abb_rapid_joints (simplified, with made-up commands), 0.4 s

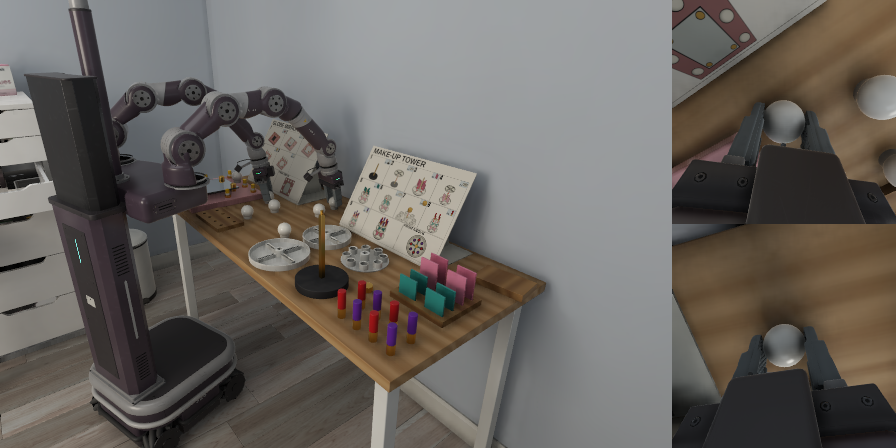R joints 21 51 23 61 1 33 -1, 572 -380 31, 19 -6 -98, -34 -94 0, 43. L joints -36 47 26 67 10 31 -32, 472 -130 31, 9 -17 -98, -87 -50 1, 43. Torso joints 627. Base. Camera -706 -1239 600, 76 51 -40, 56 -83 1
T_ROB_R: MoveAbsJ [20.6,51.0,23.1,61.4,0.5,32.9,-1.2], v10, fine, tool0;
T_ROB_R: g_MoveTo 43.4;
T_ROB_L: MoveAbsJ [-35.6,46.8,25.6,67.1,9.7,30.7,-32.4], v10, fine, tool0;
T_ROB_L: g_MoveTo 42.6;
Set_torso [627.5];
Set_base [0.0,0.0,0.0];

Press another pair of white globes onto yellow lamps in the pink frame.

T_ROB_R: MoveAbsJ [19.5,41.4,21.6,66.2,0.3,39.4,-0.4], v200, fine, tool0;
T_ROB_R: g_MoveTo 33.7;
T_ROB_L: MoveAbsJ [-34.8,37.2,23.9,72.1,8.3,36.8,-30.8], v200, fine, tool0;
T_ROB_L: g_MoveTo 32.9;
